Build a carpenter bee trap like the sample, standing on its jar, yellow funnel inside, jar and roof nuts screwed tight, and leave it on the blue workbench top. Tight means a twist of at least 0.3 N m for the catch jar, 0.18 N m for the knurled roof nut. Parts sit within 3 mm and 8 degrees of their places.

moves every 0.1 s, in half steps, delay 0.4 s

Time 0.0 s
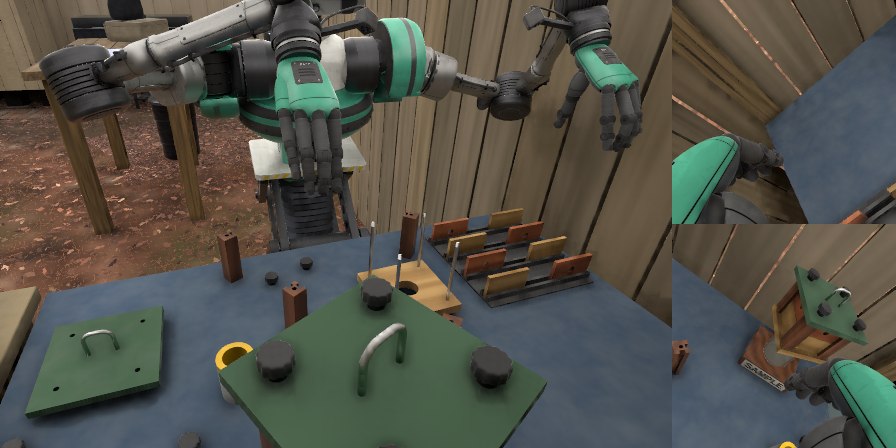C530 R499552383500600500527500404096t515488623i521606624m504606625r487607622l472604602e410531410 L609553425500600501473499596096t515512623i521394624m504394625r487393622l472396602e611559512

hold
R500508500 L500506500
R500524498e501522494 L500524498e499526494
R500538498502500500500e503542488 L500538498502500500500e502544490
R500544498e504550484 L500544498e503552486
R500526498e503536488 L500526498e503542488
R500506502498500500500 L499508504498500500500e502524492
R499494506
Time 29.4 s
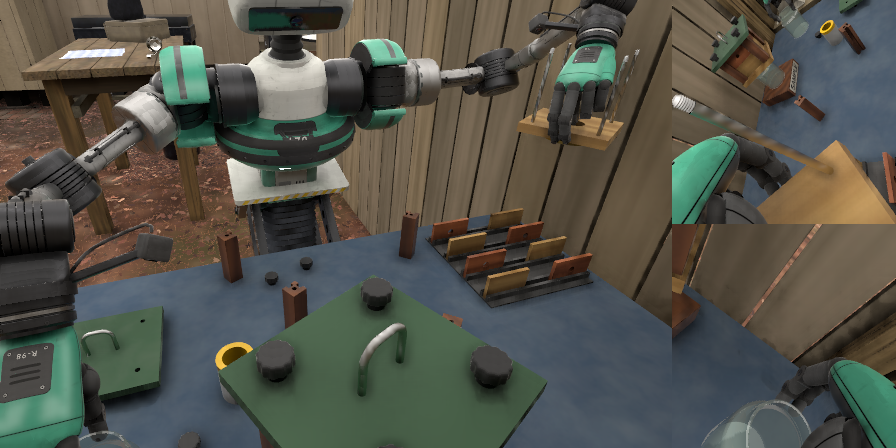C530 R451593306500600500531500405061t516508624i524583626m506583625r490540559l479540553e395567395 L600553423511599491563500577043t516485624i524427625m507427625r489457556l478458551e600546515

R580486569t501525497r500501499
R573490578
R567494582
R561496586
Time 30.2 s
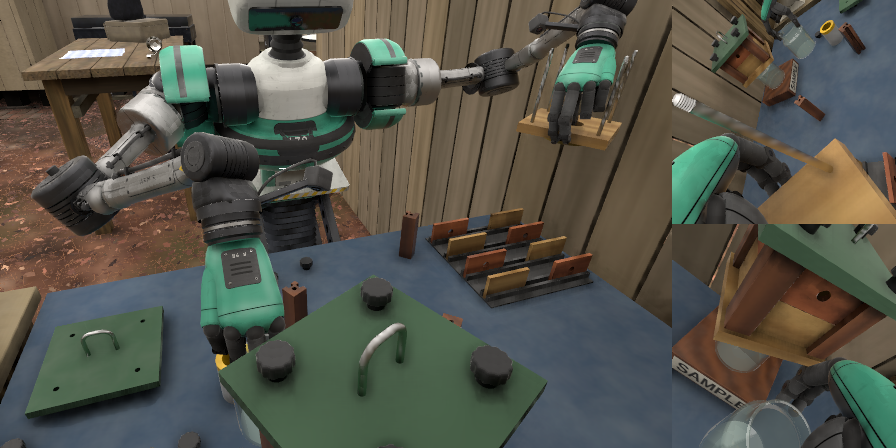C530 R487587333500600500531500405061t516508625i524583626m506583625r490542556l478541551e407569392 L600553423511599491563500577043t517485625i524427625m507428625r489457556l478458551e600546515

R556498591
R554498590
R554498590
R555498593e564496498
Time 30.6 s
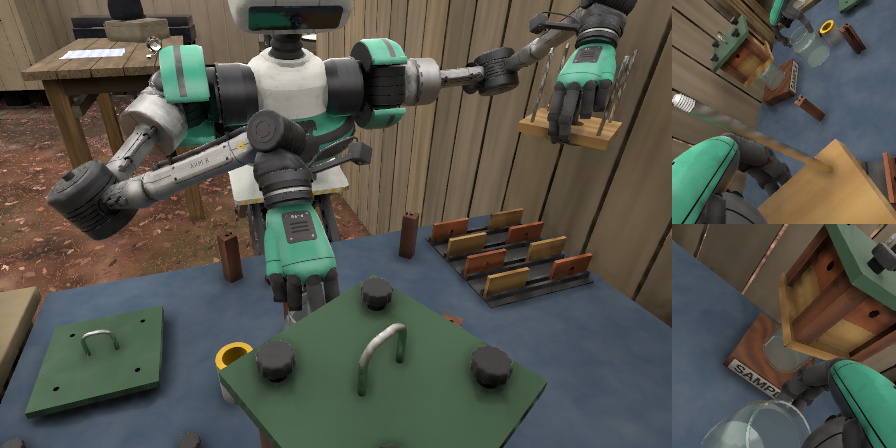C530 R499587353501600500531500405061t516508625i524583626m506583625r490542556l478541551e413570391 L600553423511599491564500577043t517485625i524427625m507427625r489457556l478458551e600545516

R555496593e561472495
R555496593e558450492
R554496590e561436493
R553500592e566434499
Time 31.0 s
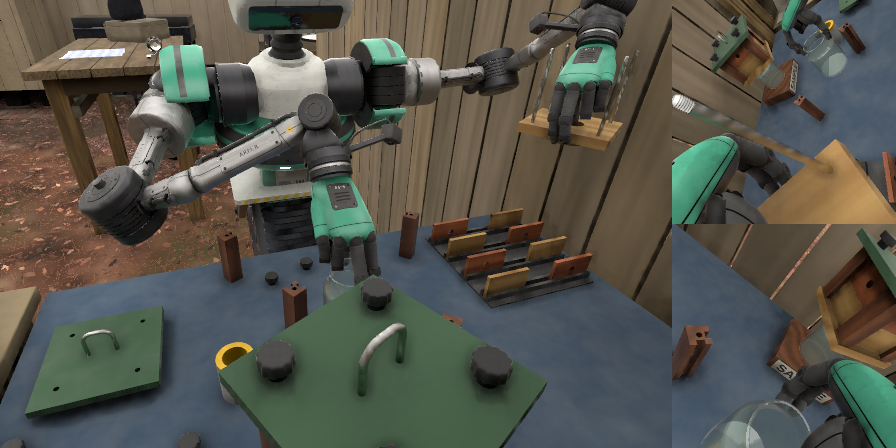C530 R511587372501600500531500405061t515508625i524583626m506583625r490542556l478541551e424572391 L600553423511599491563500577043t517485625i524427625m507427625r489457556l478458551e600545516

R553506588e567434508
R546522575e557446513
R533542558e544462513
R516550533e521478505
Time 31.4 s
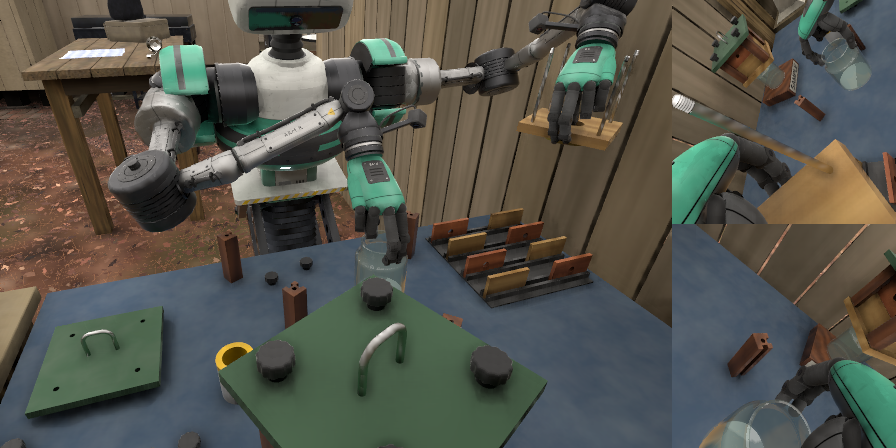C530 R524587392500600500531500405061t516508625i524583626m506583625r490542556l478541551e437563389 L600553423511599491563500577043t517485625i524427625m507427625r489457556l478458551e600546515

R505544510e506496502
R498524499
R498506499
hold
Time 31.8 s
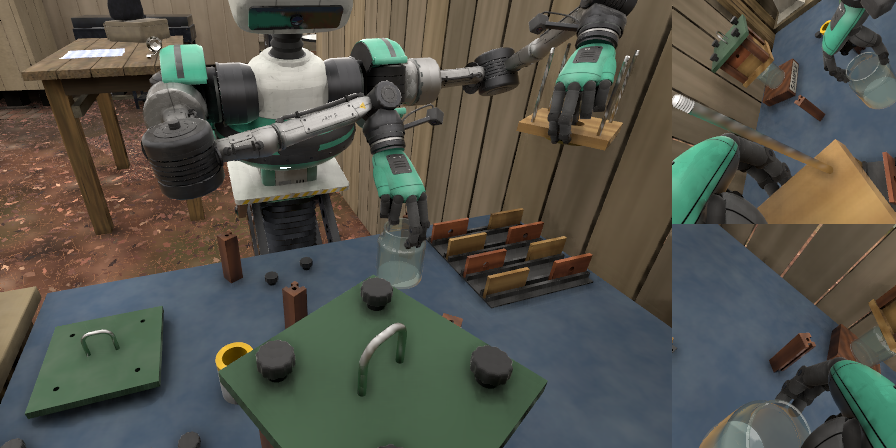C530 R534593408500600500531500405061t516508624i524583626m506583625r490542556l478541551e450552392 L601553424511599491564500577043t517485625i524427625m507427625r489457556l478458551e600545516

hold
R500498500
R498502499
R498508499 Lt501464490i498517496
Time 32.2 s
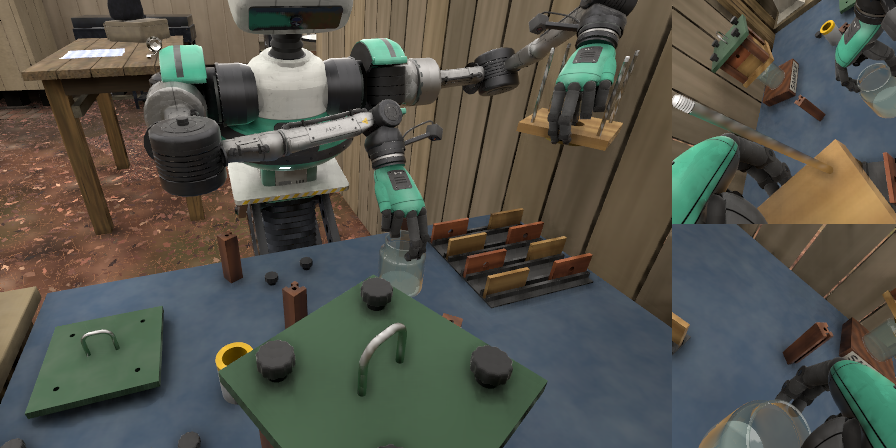C530 R534599409500600500531500405061t515508625i524583626m506583625r490542556l478541551e450552392 L600553423511599491564500577043t517485625i524427625m507427625r489457556l478458551e600545515

R497508501
R499508502
R499508502
R497496501
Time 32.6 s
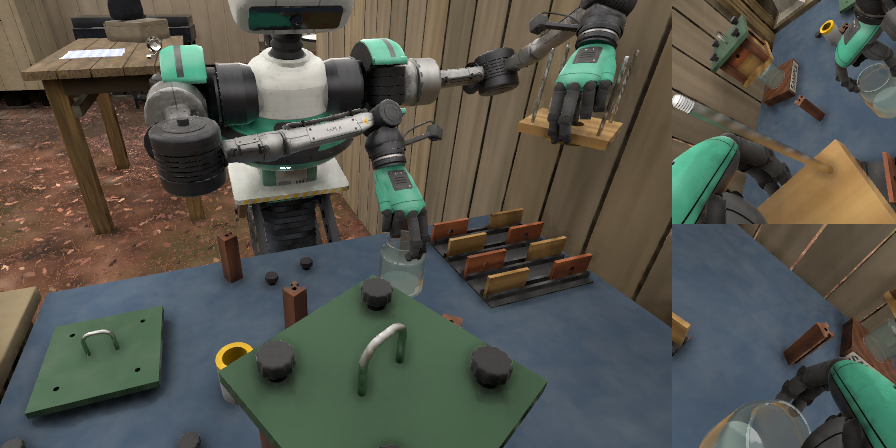C530 R534599409500600500531500405061t516508625i524583626m506583625r490542556l478541551e450552392 L600553423511599491563500577043t517485625i524427625m507427625r489457556l478458551e600545516

hold
R500498500
hold
hold
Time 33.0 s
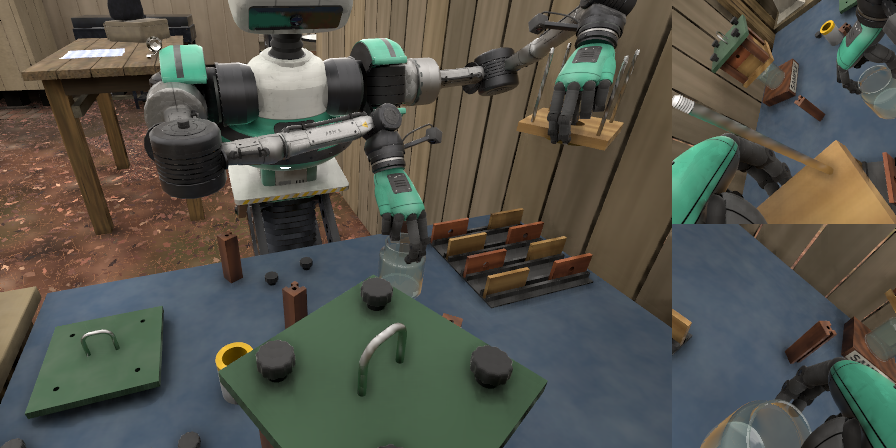C530 R534601409501600500531500405061t515508624i524583626m506583625r490542556l478541551e450553392 L600553424511599491563500577043t516485624i524427625m507427625r489457556l478458551e600545516

hold
Rt500514499i499493499m500493499
Rt500501500i500499500m500499500
Rt500499500i500501500m500501500
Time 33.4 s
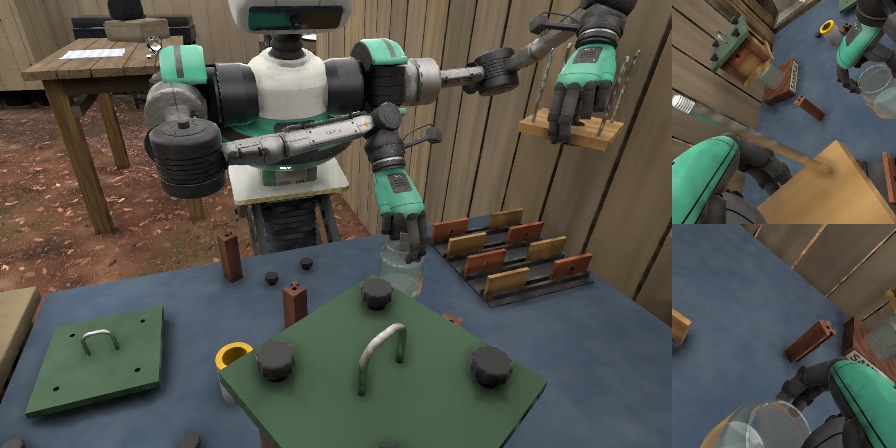C530 R534601409500600500531500405061t515508624i524583626m506583625r490542556l478541551e450553392 L600553423511599491563500577043t516485624i524427625m507427625r489457556l478458551e600545516

Rt500499500i500502500m500502500
Rt500499500i500502500m500502500
Rt500498500i500503500m500503500
Rt500493500i500508500m500508500r500499502l500499501
R498496499t500489500i500513500m500513500r500498506l501498505 L498498499
R498472499t500492500l500499504 L488504498500490500500
R496444499500498500500l501498504e495458496 L479510495501480498500
R480422489499488502500r500500502l500499504e473434491 L469514492501472498500
R464410475499478504500r500500502e448438486 L463516490500466500500
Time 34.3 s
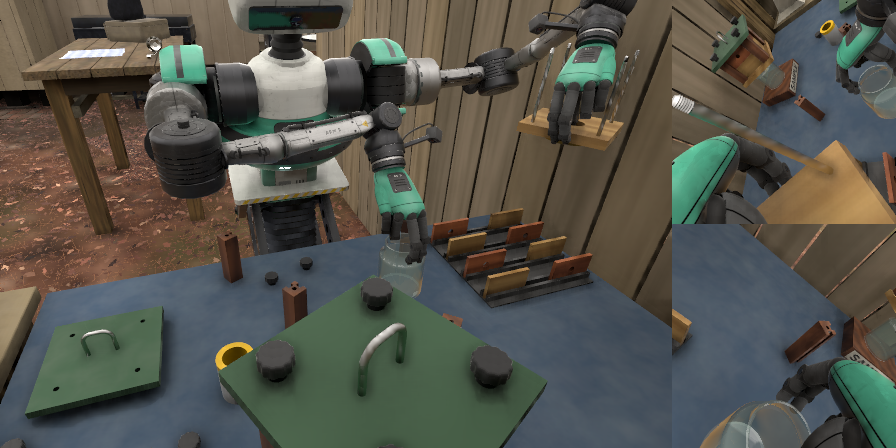C530 R534600409500600500531500405071t515502624i524589626m506589626r490542557l478541551e450553392 L600553423511599491563500577043t516485624i524427625m507427625r489457556l478458551e600545516

R453406465499472504500r500500502l500501503e427454484 L460518486500462500500
R447410463499468504500r500500502 L460522486501462498500
R440416459499468504500r500500502 L460522486501462498500
R435422455499468504500 L460520488500462500500
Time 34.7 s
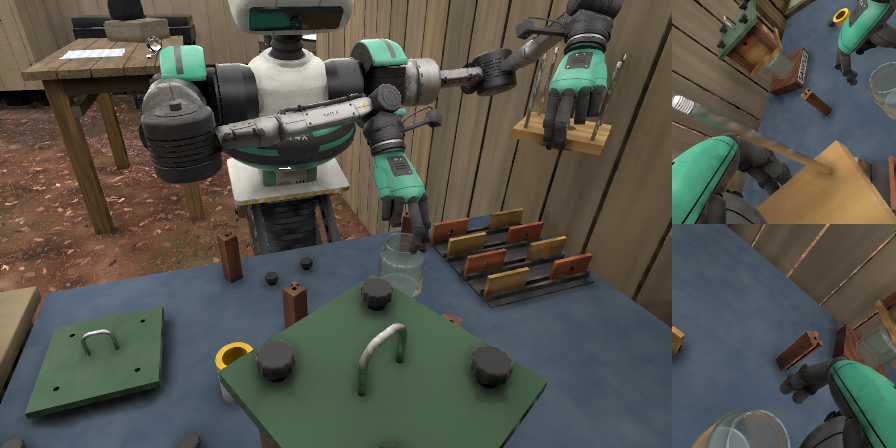C530 R533590408500600500534500406090t515494624i524599625m506599625r490540562l479539557e448545391 L597555422512599493553500585043t515485624i524427625m507427625r489457556l478458551e599546518

R428432452497470503500 L460520488500462500500
R421442448497472503500 L460520486500462500500
R415452446497474503500e401502513 L462520487501462498500
R412460443497476503500e399510518 L462520487501462498500
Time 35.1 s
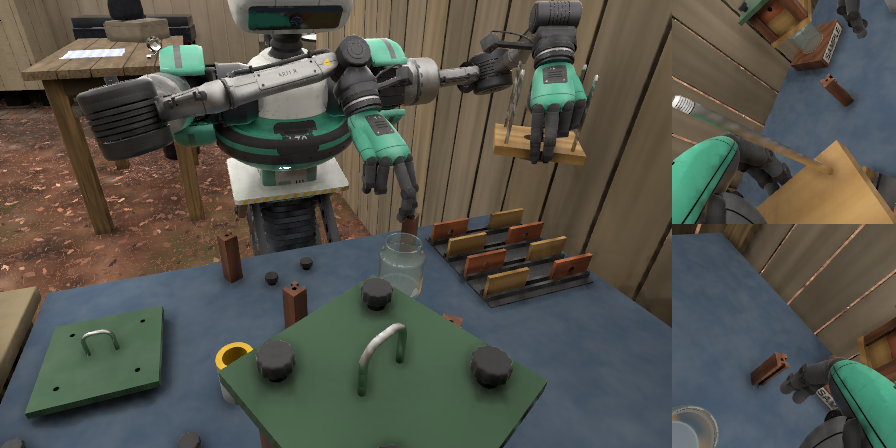C530 R522571400497600498554500416090t515494624i524599625m506599625r490540565l478539559e431537388 L589560420515599496527499596043t515485624i524427625m507427625r489457556l478458551e598546520

R412464443497476503500e411524520 L462520487500462500500
R409468444499476504500e418526525 L462520487502462501500
R407470445497476503500e421514532 L462522487502462501500
R405472451497474503500 L460522486502462501500
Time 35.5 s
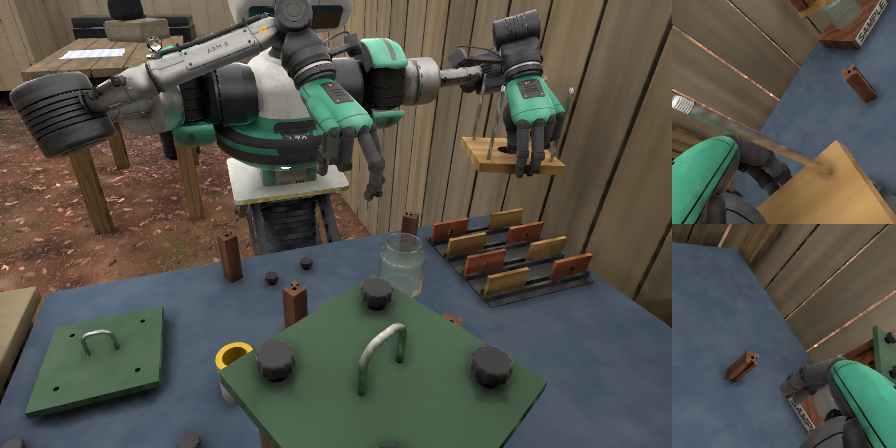C530 R505559389496600495571500429090t515494624i524599625m506599625r490540566l478540560e410537389 L581565417516599500499500600043t515485624i524427625m507427625r489457556l478458551e599545517

R399480461497474503500 L460522488503462499500
R393490472497476501500 L460520488503462499500
R389500484497478501500 L462520487500462500500
R388508494497478503500 L462522487500462500500e493498415
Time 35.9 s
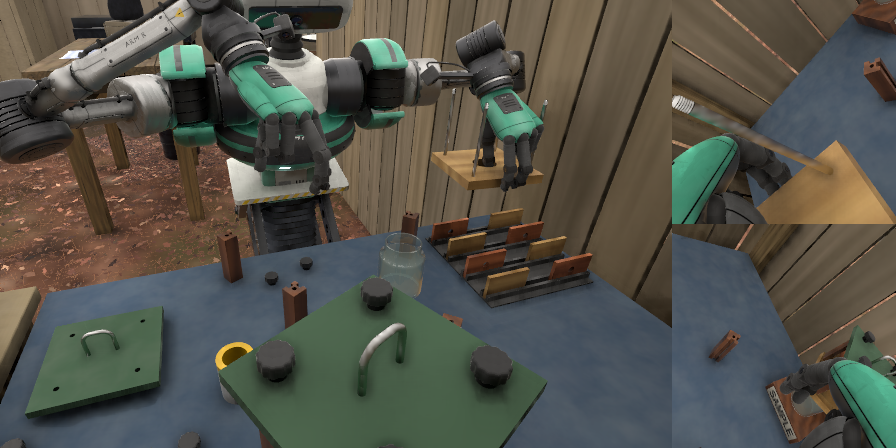C530 R485551377495600492582500443090t515494624i524599625m506599625r490540566l478540560e391541395 L573570415515599505471500596043t515485624i524427625m507427625r489457556l478458551e602545506

R392512499497480503500 L462522487502462501500e487496413
R399514504497482501500 L462520487502462501500e482490416
R418512504499484502500 L462522487502462501500e478474423
R440508503499488502500 L462522487502462501500e473456430
